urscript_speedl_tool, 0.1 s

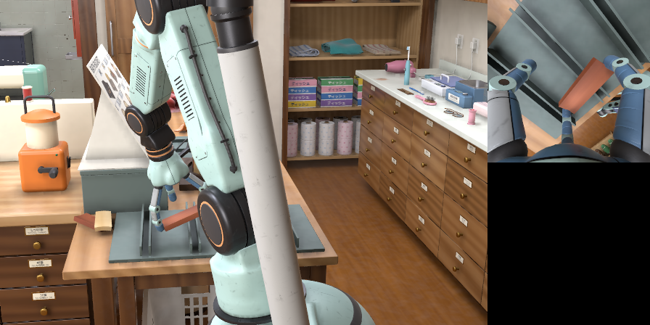R -147 553 1406, 22 94 25, 39 15 -91, 116, tips 0 -63 149, 61 30 147, -61 30 148. Base. Camera 633, 0 30 95, 100 0 0

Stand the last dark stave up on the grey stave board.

speedl(in_tool([-0.017, 0.009, 0.063, 0.00, 0.00, 0.00]), a=5)
rq_move(73)
set_thumb([0.000, 0.000, 0.000])
set_index([0.000, 0.000, 0.000])
set_middle([0.000, 0.000, 0.000])
set_base([0.000, 0.000, 0.00])
